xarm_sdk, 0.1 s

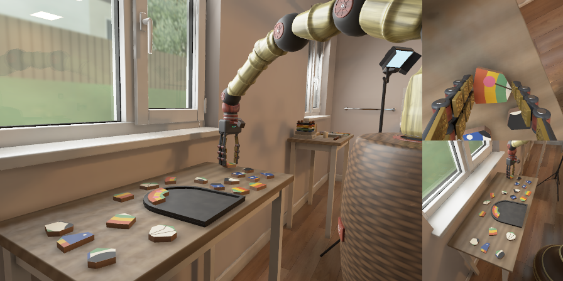R 574 -612 44, 0 -1 -100, -65 -76 0, 57. Camera 296 576 289, 29 -95 -13, -96 -30 2
arm.set_servo_cartesian([574.3, -612.1, 43.7, 179.8, -0.4, -40.3])
arm.set_gripper_position(370)

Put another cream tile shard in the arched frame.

arm.set_servo_cartesian([581.4, -574.2, 66.7, 179.9, -0.2, -47.7])
arm.set_gripper_position(333)
